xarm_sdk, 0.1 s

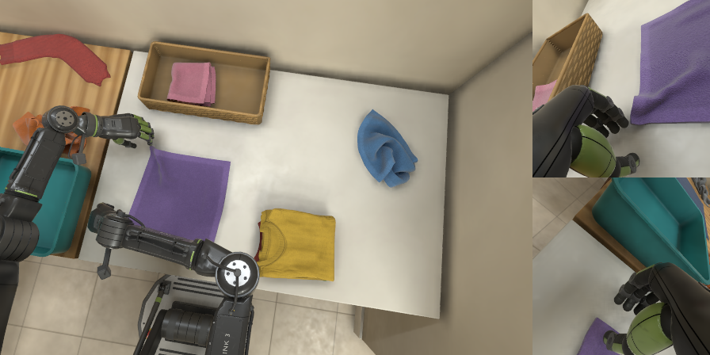R 406 169 31, 10 -4 -99, 4 100 -4, 34, tips 15 22 125, 21 72 125, 4 71 126, -13 72 122, -28 74 109. L 657 166 28, -5 -9 -100, -41 91 -6, 34, tips 15 -22 125, 20 -71 126, 4 -71 125, -12 -72 121, -28 -74 109. Base. Camera 448 -264 897, 19 3 -98, 16 -99 0
right.set_servo_cartesian([406.2, 168.6, 30.8, -177.7, 5.8, 178.0])
right.set_gripper_position(302)
right.move_thumb(14.8, 22.5, 124.9)
right.move_index(20.9, 71.8, 124.9)
right.move_middle(4.1, 71.2, 125.5)
right.move_ring(-12.7, 72.1, 121.6)
right.move_little(-27.8, 73.6, 109.2)
left.set_servo_cartesian([657.4, 165.8, 27.9, -176.6, -4.4, -155.8])
left.set_gripper_position(300)
left.move_thumb(15.2, -22.3, 124.5)
left.move_index(20.5, -71.0, 125.8)
left.move_middle(4.2, -71.3, 125.4)
left.move_ring(-12.2, -71.6, 121.3)
left.move_little(-27.6, -73.5, 109.0)
base.move(0.0, 0.0, 0.0)

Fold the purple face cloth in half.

right.set_servo_cartesian([407.1, 167.6, 46.6, -178.3, 4.0, 177.5])
right.set_gripper_position(301)
right.move_thumb(14.6, 22.6, 124.8)
right.move_index(21.0, 71.7, 125.0)
right.move_middle(4.1, 71.5, 125.7)
right.move_ring(-12.7, 72.2, 121.6)
right.move_little(-27.8, 73.7, 109.2)
left.set_servo_cartesian([658.9, 165.7, 37.3, -177.2, -4.9, -155.2])
left.set_gripper_position(299)
left.move_thumb(15.2, -21.9, 124.5)
left.move_index(20.5, -70.9, 125.8)
left.move_middle(4.0, -72.0, 125.6)
left.move_ring(-12.3, -71.1, 121.2)
left.move_little(-27.7, -73.4, 108.9)
base.move(0.1, 0.0, 0.0)
